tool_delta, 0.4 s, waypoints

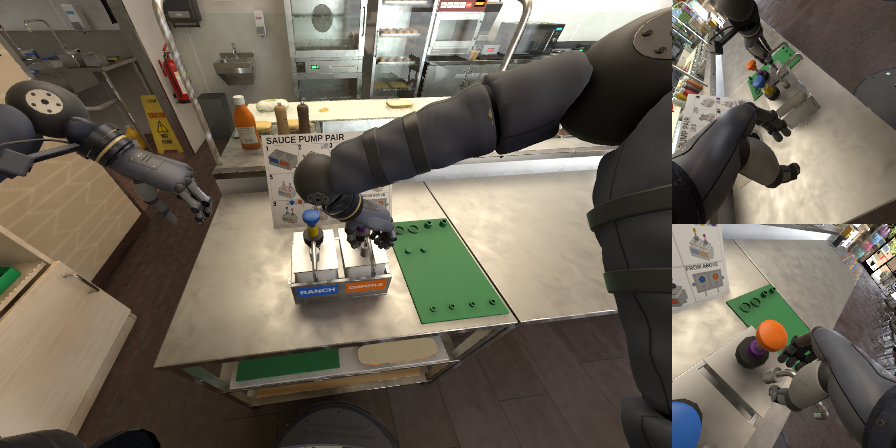R 65 379 330, 0 100 0, 92 0 40, 35, tips 15 22 124, 21 71 125, 4 72 125, -12 73 122, -27 75 109. L -300 306 326, -1 100 -1, -100 -1 -4, 40, tips 15 -19 125, 23 -74 126, 6 -75 125, -10 -41 66, -21 -40 59. Base. Camera 562, 0 71 71, 100 0 0

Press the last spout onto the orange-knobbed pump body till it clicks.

R501500516500500500501t500499500i500500500m500500500r500500500l500500500 L500500500500500500501t500500500i500500500m499500500r500500499l500500500 B500500500
